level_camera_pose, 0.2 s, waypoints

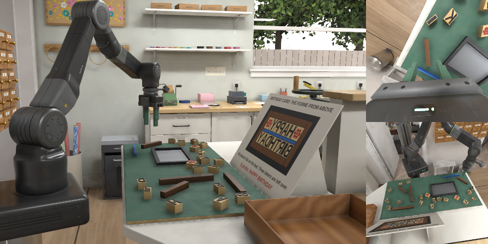R -139 239 1476, 0 100 0, 75 0 -66, 49. Camera 355, 0 16 99, 100 0 0
R465560619500600500575500434049

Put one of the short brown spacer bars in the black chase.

R465562619500600500575500434029
